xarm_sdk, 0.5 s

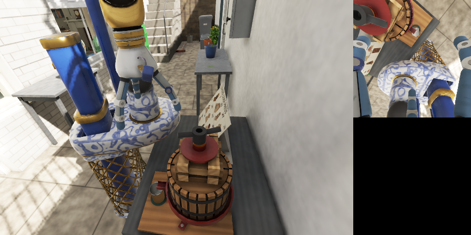R 91 -298 490, 0 0 -100, -97 25 0, 142, tips 0 -82 147, 71 41 146, -71 41 147. Base. Camera 124 -657 701, 10 81 -58, 98 -18 -8
arm.set_servo_cartesian([91.3, -297.6, 489.8, -179.9, -0.3, -104.3])
arm.set_gripper_position(850)
arm.move_thumb(0.0, -82.2, 146.7)
arm.move_index(70.9, 41.0, 146.5)
arm.move_middle(-70.9, 41.1, 146.6)
base.move(0.0, 0.0, 0.0)

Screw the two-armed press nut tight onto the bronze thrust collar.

finish()
